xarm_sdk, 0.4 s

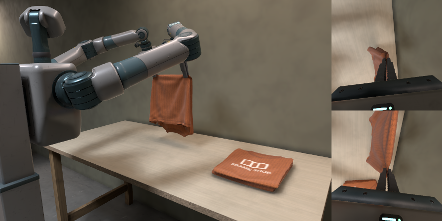R 763 -184 437, 37 0 -93, 93 3 37, 6. L 757 47 437, 37 0 -93, 93 2 37, 5. Base. Camera -374 -960 503, 76 62 -19, 63 -78 -3
right.set_servo_cartesian([763.5, -184.2, 436.6, 158.1, 0.5, 91.4])
right.set_gripper_position(40)
left.set_servo_cartesian([756.6, 47.5, 437.0, 158.1, 0.4, 91.4])
left.set_gripper_position(31)
base.move(0.0, 0.0, 0.0)

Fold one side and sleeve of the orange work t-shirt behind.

right.set_servo_cartesian([763.4, -184.6, 436.3, 158.1, 0.4, 91.5])
right.set_gripper_position(31)
left.set_servo_cartesian([757.1, 47.0, 436.8, 158.1, 0.3, 91.5])
left.set_gripper_position(10)
base.move(10.4, -124.7, -0.1)
